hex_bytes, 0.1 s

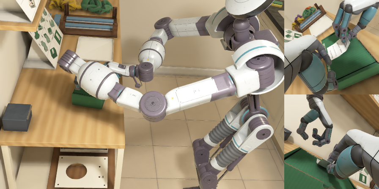R -103 1134 1575, -70 71 9, -70 -71 8, 0, tips 21 49 152, 30 65 154, 6 66 153. L -200 1127 1490, 1 100 2, -9 2 -100, 8, tips 24 -38 134, 26 -78 135, 8 -54 93. Base. Camera 1246, 7 61 79, 99 -11 0

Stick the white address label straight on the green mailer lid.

800800800800800800FFF8008008008008008008008008007F86FF826800800800EDF800800800800800800800800800800800800
